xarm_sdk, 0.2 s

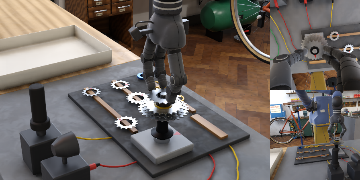R 867 -168 172, 0 0 -100, -28 -96 0, 48, tips 0 -35 177, 15 35 178, -15 35 178. Camera 1470 462 630, -56 -68 -47, -78 63 1
arm.set_servo_cartesian([866.6, -168.0, 171.7, -179.9, 0.2, -16.5])
arm.set_gripper_position(267)
arm.move_thumb(0.0, -35.0, 176.6)
arm.move_index(15.2, 35.4, 178.3)
arm.move_middle(-15.2, 35.3, 178.3)

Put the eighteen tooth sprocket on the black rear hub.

arm.set_servo_cartesian([866.2, -168.5, 160.3, -179.9, 0.2, -16.6])
arm.set_gripper_position(185)
arm.move_thumb(0.0, -22.9, 173.7)
arm.move_index(15.2, 25.4, 176.2)
arm.move_middle(-15.2, 25.3, 176.2)
